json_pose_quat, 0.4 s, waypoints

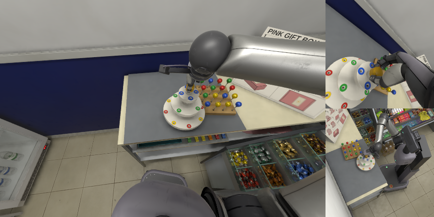R 423 -38 216, -2 0 -100, 99 -12 -2, 20, tips 13 24 104, 20 55 105, 5 57 105, -8 34 49. Base. Head 9 56. Camera 121 11 512, 55 9 -83, 16 -99 0
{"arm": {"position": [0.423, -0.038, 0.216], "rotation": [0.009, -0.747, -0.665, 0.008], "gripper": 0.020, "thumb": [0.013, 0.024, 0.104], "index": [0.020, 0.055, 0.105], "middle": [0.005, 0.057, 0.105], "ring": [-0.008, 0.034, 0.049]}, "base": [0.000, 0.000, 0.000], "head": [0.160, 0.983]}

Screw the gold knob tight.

{"arm": {"position": [0.423, -0.040, 0.217], "rotation": [0.001, -0.968, -0.252, 0.004], "gripper": 0.005, "thumb": [0.013, 0.042, 0.098], "index": [0.019, 0.045, 0.102], "middle": [0.005, 0.046, 0.101], "ring": [-0.008, 0.034, 0.048]}}
